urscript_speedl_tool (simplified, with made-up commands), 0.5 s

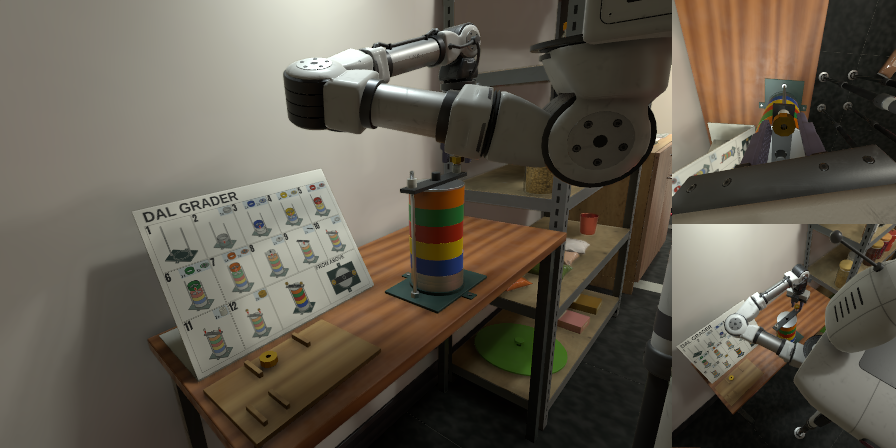R 251 129 819, -1 100 0, 86 1 -51, 36. Base. Camera 407, -3 30 95, 100 9 0

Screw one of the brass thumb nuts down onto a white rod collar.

speedl(in_tool([0.001, -0.002, 0.001, -0.01, 0.00, -1.87]), a=5)
rq_move(171)
set_base([0.000, 0.000, 0.000])
